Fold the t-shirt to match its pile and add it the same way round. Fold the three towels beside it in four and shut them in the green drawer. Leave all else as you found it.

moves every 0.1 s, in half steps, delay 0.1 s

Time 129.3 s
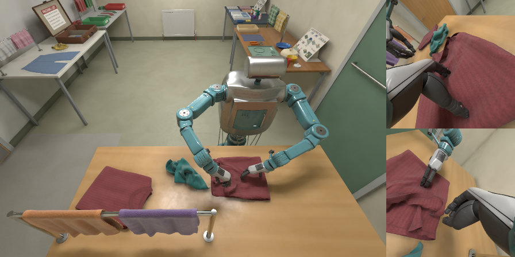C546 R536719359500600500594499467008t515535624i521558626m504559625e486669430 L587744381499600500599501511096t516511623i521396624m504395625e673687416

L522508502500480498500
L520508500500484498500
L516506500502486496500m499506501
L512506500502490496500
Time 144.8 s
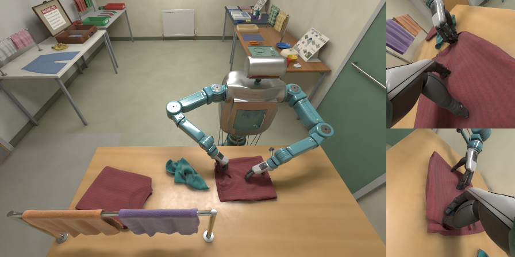C546 R541741397500600500589500454007t515536625i521558625m504558625e469673452 L592744382498600499597502526096t516511623i521396624m504396625e680686418

R486502508
R488502508
R488504508 Lm499502501
R488504508
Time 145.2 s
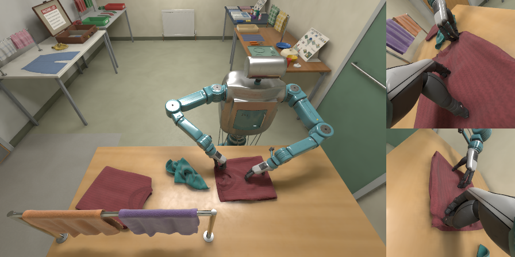C546 R538741398500600500589500454007t515536625i521558625m504558625e467673455 L592744382498600499597502526096t516511623i521396624m504396625e680686418

R490502506
R492502504
Rm500499500
R498502500
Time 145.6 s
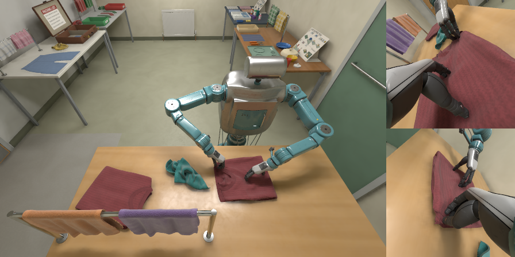C546 R537741400500600500589500454007t515536625i521558625m504558625e466673458 L592744382498600499597502526096t516511623i521396624m504395625e680686418

hold
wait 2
R498490500 Lm500502501
R494476502500502500500
R490464502500504500500
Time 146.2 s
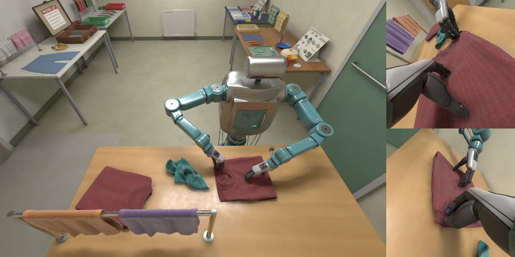C546 R536740400500600500589500454006t515536625i521558625m504557625e466673458 L592744382498600499597502526096t516511623i521396624m504396625e680686418

R488458502498508500500t500499500i500501500m500502500
R486458504500514500500 Lm499502501
R486464506500520500500
R490480502500514500500
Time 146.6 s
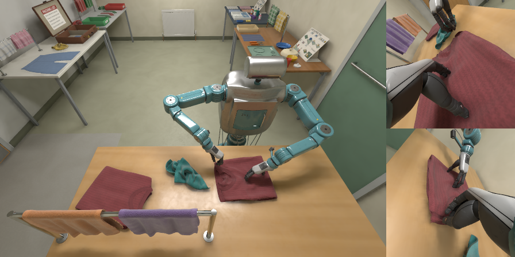C546 R533731401500600500583500445008t515535625i521558625m504559625e464669464 L592744382498600499596502526096t516511623i521396624m504396625e680686418

R496494500500506500500e498514510
Re500524506
Re502522502
Re502520502
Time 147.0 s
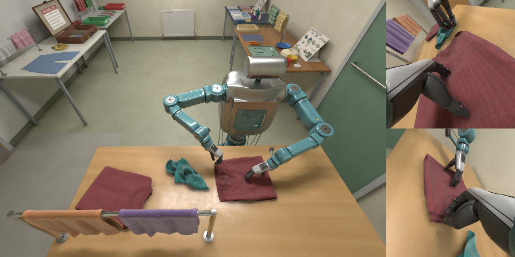C546 R532730401500600500582500442009t515535625i521559625m504559625e463673466 L592744382498600499596502526096t516511623i521396624m504396626e680686418

Re500522506
Re502524504
Re502526504
Re504524502
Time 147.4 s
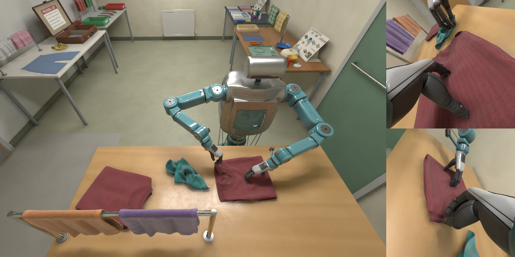C546 R532730401500600500582500442009t515535625i521559625m504559625e464676466 L592744382498600499596502526096t516511623i521396624m504396626e680686418

Re504528504
Re506532504
Re508536504
Re510540504
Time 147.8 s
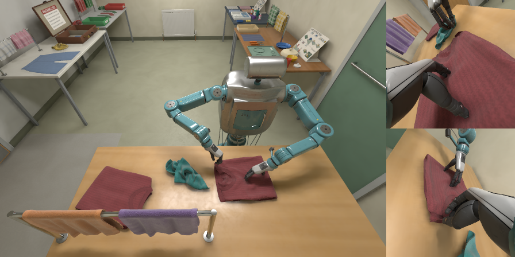C546 R532730401500600500582500443009t515535625i521559625m504559625e465683467 L592743382498600499596502526096t516511623i521396624m504396626e680686418

Re512546506 Lm499502500
Re516550504
Re522556502
Re528562502
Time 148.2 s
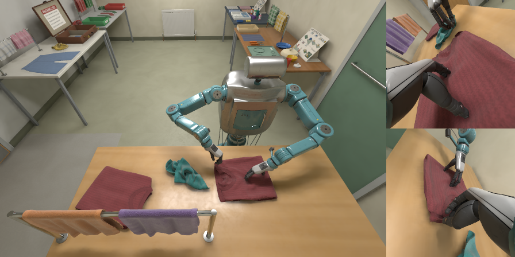C546 R532730401500600500582500443009t515535625i521559625m504559625e467692468 L592744382498600499596502526096t516511623i521396624m504396625e680686418

R500500498e534566500
Re540568498
Re546568496
Re554566494
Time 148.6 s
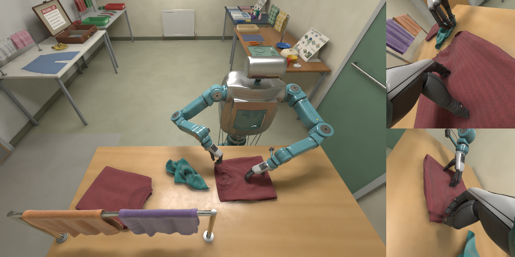C546 R532730401500600500582500442009t515535625i521559625m504559625e474706469 L592744382498600499596502526096t516511623i521396624m504396625e680686418

R500498500500502500500t500498500i500502500m500501500e554560492
R492486504500512500500e532534498
R484474506500522502500t500498500i500502500m500502500 Lm498502501
R478472508500526502500t500498500i500502500m500503500
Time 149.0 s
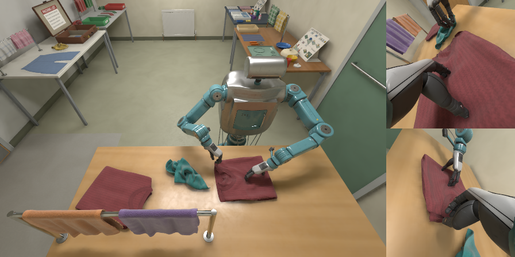C546 R531728402500600499578499438011t515534625i521560625m504560625e484718468 L592744382498600499596502526096t516511623i521396624m504396625e680686418

R478476510500526500500t500498500i500502500e494498512
R480482508500526500500t500497500i500503500m500503500e522524504
R480488508502524500500e548542494
R484494508502518500500t500498500i500502500e548540494 Lm499502501
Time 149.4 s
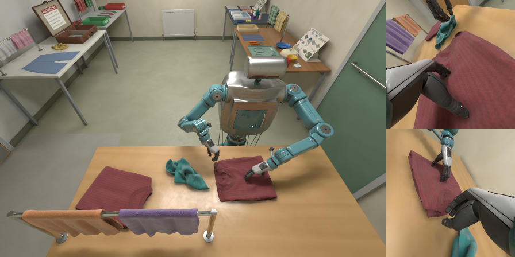C546 R526723404500600499564499424017t515531625i521563625m504563625e485719470 L592744382498600499597502526096t516511623i521396624m503396625e680686418

R488498506500512500500e534526496
R492500502500506502500e518512498 Lm500503501
hold
hold
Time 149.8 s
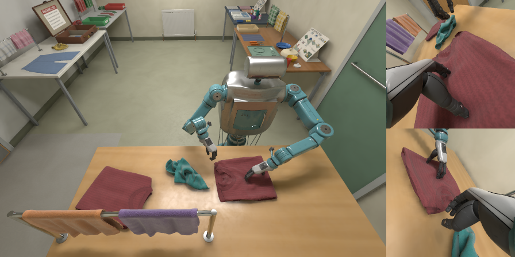C546 R524722405500600500558500419019t515530625i521564625m504564625e492725469 L592744382498600499597502526096t516511623i521396624m504396625e680686418

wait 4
R502500498
hold
hold
R500502500
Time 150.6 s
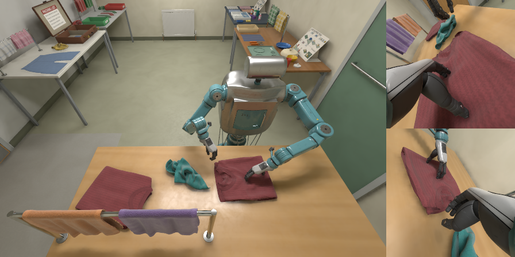C546 R524722405500600500558500419019t515530625i521564625m504564625e492725469 L592744382498600499596502526096t516511623i521396624m504396625e680686418

hold
L506508500502496496500
L510508500502492496500
L516508502502488496500m499503501
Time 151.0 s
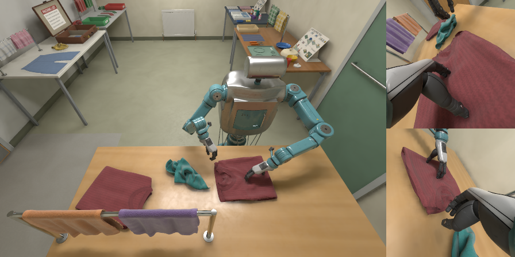C546 R524722405500600500558500419019t515530625i521564625m504564625e493725469 L592744382499600500596502528096t516511623i521396624m504394625e680686418

L520508502502486496500
L524508502502482496500
L526508504502480496500
L526508504502480496500m499506501
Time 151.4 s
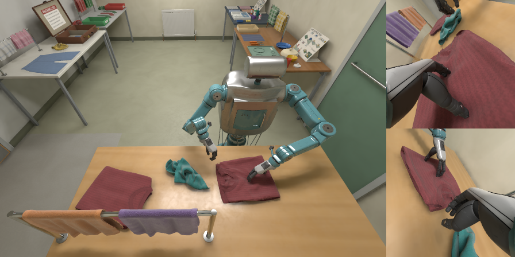C546 R524722405500600500559500419019t515530625i521564625m504564625e493725469 L596744382499600499593501538096t516511623i521396624m504393625e684685419

L524508504502480496500
L522508504504478494500m499507501
L520508504504478494500
L516510502502478496500m499507501
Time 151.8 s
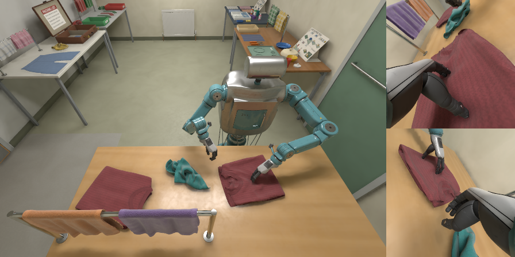C546 R524722405500600500559500419019t515530625i521564625m504564625e493725469 L600743383500600500585500552096t516511623i521396624m504394625e688686421

L512510502502478496500m499507501
L510508502502478496500m499507501
L510508504504478496500
L508508506504478496500
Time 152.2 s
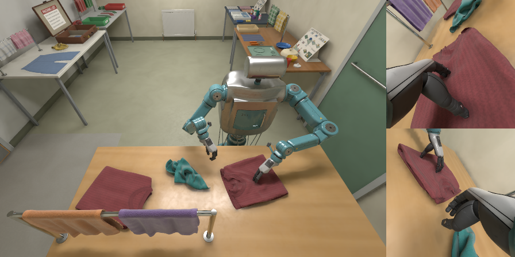C546 R524722405500600500559500419019t515530625i521564625m504564625e493725469 L602744384500600499578500563096t516511623i521396624m504396625e689687422

L508508506502478496500
L506510506502478496500
L506508508504478498500m499506502
L506508510504480498500
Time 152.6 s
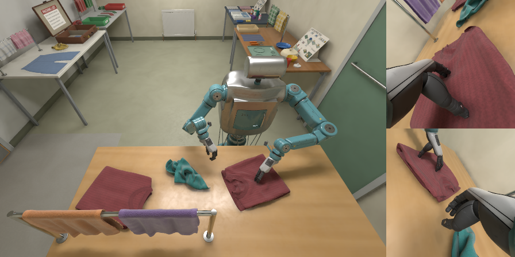C546 R524722405500600500559500419019t515530625i521564625m504564625e493725469 L602744385500600499567500574096t515511623i521396624m504396625e689689423

L508510510502478496500
L506510510502478496500
L504508510504478498500t499499500
L504508512504478498500
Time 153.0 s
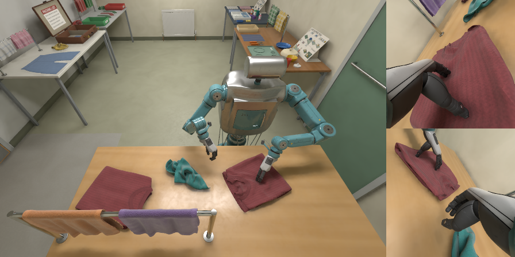C546 R524722405500600500559500419019t515530625i521564625m504564625e493725469 L603743387500600499554501584096t515511623i521396624m504395626e688691423

L504510512504478498500
L502510512504480498500t501500500
L502508512504478498500
L502508512504478498500
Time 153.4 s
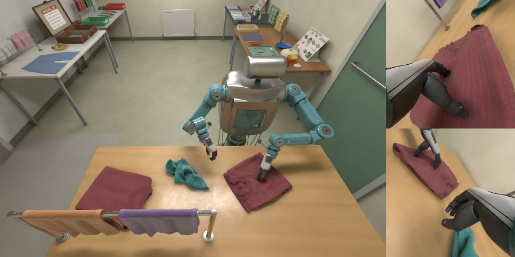C546 R524722405500600500559500419019t515530625i521564625m504564625e493725469 L603743389500600499543501590096t514510623i521396624m504395626e687693423

L502508512504478498500
L502508510504478498500t502500499
L502510510504480498500m499506500
L500508510504480498500
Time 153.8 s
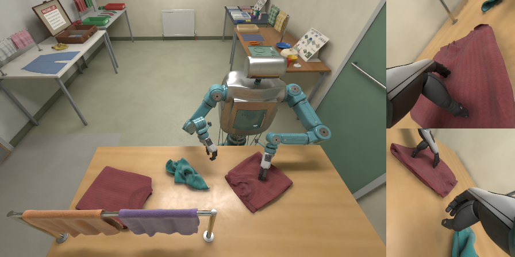C546 R524722405500600500559500419019t515530625i521564625m504564625e493725469 L603743391501600499528501596096t515510623i521396624m504396626e683696423

L500508510504478498500t501499500
L498508508504478498500t501496501
L498508508504478498500
L498508508502478498500m499504501
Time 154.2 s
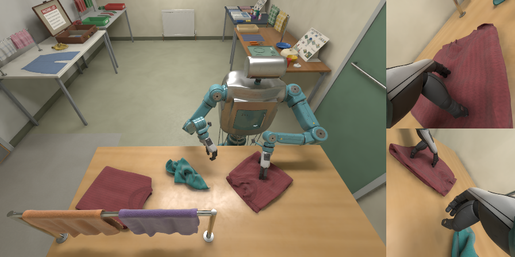C546 R524722405500600500559500419019t515530625i521564625m504564625e493725469 L603743393501600500513500599096t516507623i521396624m504397625e679698422

L496508508502480500500
L496508506504480500500
L494508506504478498500
L494508506504478498500m499504501
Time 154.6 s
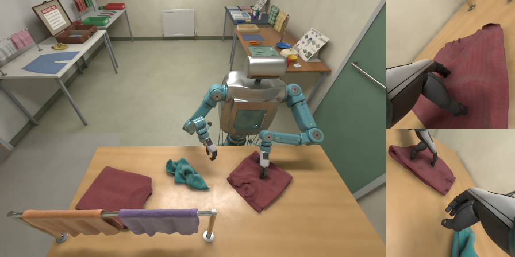C546 R524722405500600500559500419019t515530625i521564625m504564625e493725469 L602744394501600500500500600095t515506623i521396625m504397625e676700422

L492508508502478500500
L492508508502478500500
L492508506504480500500t502500500
L492506506504480500500m499504501
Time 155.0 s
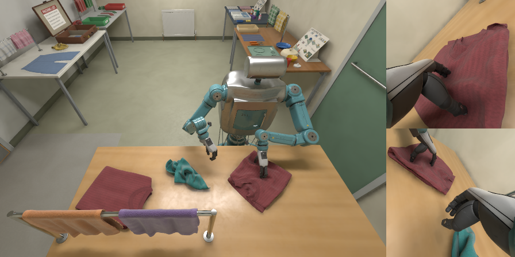C546 R524722405500600500559500419019t515530625i521564625m504564625e493725469 L600744395501600499485501599095t515506623i521396625m504396625e670702422

L492506506502482500500m500504502
L492508504502484500500
L494508504504488500500
L496508504504492500500
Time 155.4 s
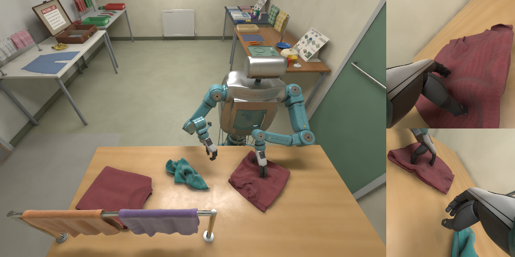C546 R524722405500600500559500419019t515530625i521564625m504564625e493725469 L599743395502600499473501596095t516505623i521396625m504395626e665704422

hold
Lm499506501
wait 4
Lm499506500
hold
Lm499506500
hold
Lm499505501
hold
R502500498 L498502502t502498501i500502501m499507501
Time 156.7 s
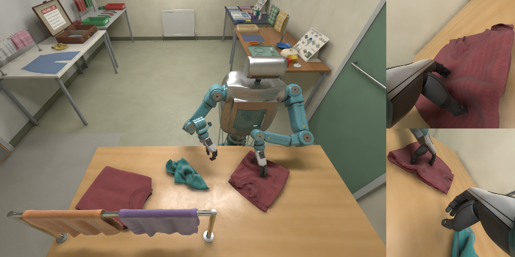C546 R524722405500600500559500419019t515530625i521564625m504564625e493725469 L599744395502600500471501596094t516505623i521396625m504396625e663704422

R506502496 L500496502502506502500e508488494
R510502492500502498500e514506488 L500486502502514502500t501498502i500503501m500509501e516480490
R516504488e522510482 L500474500502518502500e520478490
R520504484e526510478 L502468498502522504500t499498501i500504500m501503500e524478492
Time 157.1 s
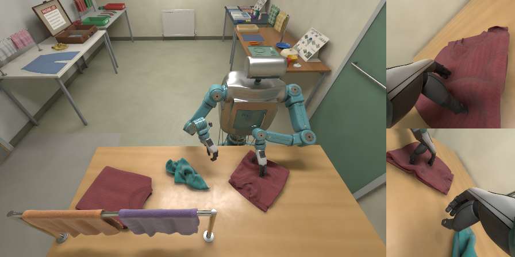C546 R527723403500600500558499418019t515530625i521564625m504564625e495727467 L599740396501600500480500598087t517504625i521399626m503404626e666701420

R524504480e530508474 L502470498502524504500t498496500i500501500m501499499
R528502478500502500500e534508472 L506472496502524502500t499492501i500503501m501500500
R530502478e536508472 L510476492502522500500t499501499i500502500m500501500
R530502478500504500500e536508474 L516478488500520500500t499500499i500508500m500505500
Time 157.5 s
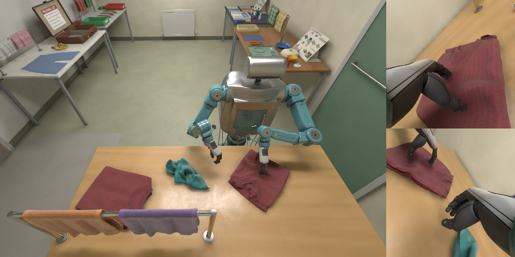C546 R532723399500600500557500418019t515530625i521564625m504564625e502729461 L600734395500600502497498600080t516499626i521403626m504405626e672696419

R530504476e536506474 L524480486500520500500i500508499
R530502476500502500500e536504474 L530482482500522502500t500495499i500509499m500505500
R530502474500502500500e536504476 L536482476500522502500t500497500i500502500m500505500
R532502474500504500500e534502476 L542484472500520500500t500493500i500504500m500505500
